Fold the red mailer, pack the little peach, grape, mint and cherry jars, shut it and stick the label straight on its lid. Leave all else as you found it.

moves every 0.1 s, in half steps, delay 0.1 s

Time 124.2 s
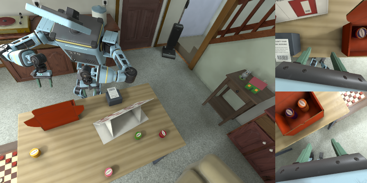C551 R362731423505594466401500484066e287697466 L445732415508598485402505480066e516688437

B497501496
B492503490
B486505484
B480506477
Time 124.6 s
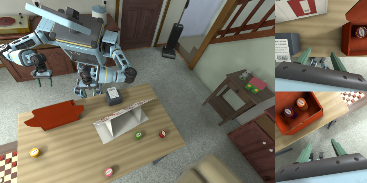C551 R361731424505594466401500486066e287697469 L444732416508599485402505481066e515688437

B475508470
B470510464
B465512458
R502498501 B461514452
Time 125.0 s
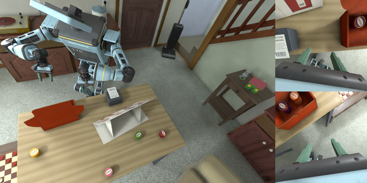C551 R356731439502594466400500494066e287697490 L438732423507598484401505489066e511688439

B456516446
B452518442
B448519437
B445521432
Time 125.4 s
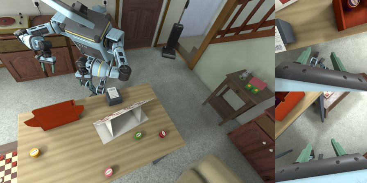C551 R352731467497594466401500510066e291697528 L430732438504598483400505506066e504688442

B442522429
B439523426
B437525422
B436526420
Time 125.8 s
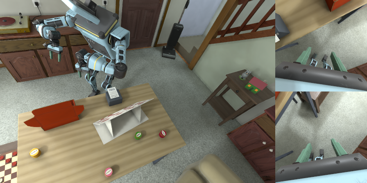C551 R353731505489594467405500531066e306697578 L423732460500598483404505527066e496688447

B434526418
B433526418
L500500500 B433526417
B432527416
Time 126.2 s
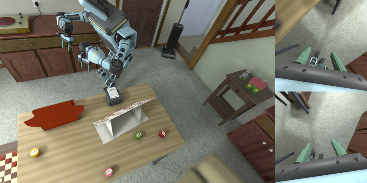C551 R364731547481594471416500554066e337697629 L421732486496598483413505550066e489688456

B432527416
B433526418
B435525420
B437525422
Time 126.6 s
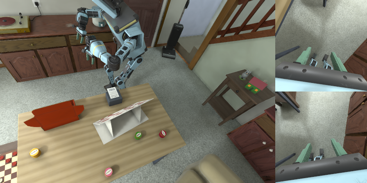C551 R389731591474594477435500576066e393697681 L427732516491598485431505572066e482688469

B439524424
B440523426
B443521430
B448519436
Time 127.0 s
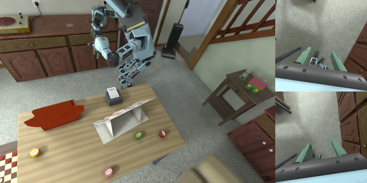C551 R418731619469594484454500589066e441697706 L437732538488598487450505586066e480688479

B452518441
B455517445
B459515450
B464512456
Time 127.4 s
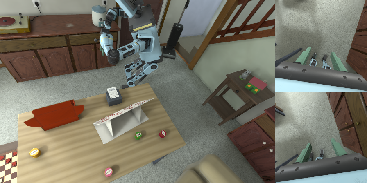C551 R441731635467594489468500595066e472697715 L447732551486598489464505593066e480688485

B468510462
B474509468
B479507474
B484505481
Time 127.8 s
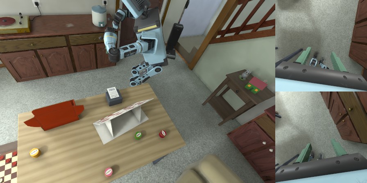C551 R462731644466594493481500598066e504697721 L457732561485598491476505597066e481688491

B490503488
B495502494
B496501501
B490502507
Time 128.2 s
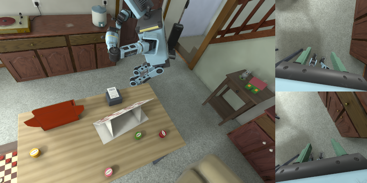C551 R467731646466594495484500599066e510697721 L460732563484598492479505598066e482688492

B481504512
B472507516
B463508520
B456509524
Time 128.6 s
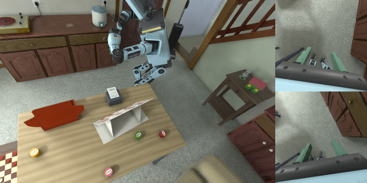C551 R472731640466594493481500598066e513697716 L467732557485598491476505597066e492688487

B450511529
B446512532
B440513535
B436513537
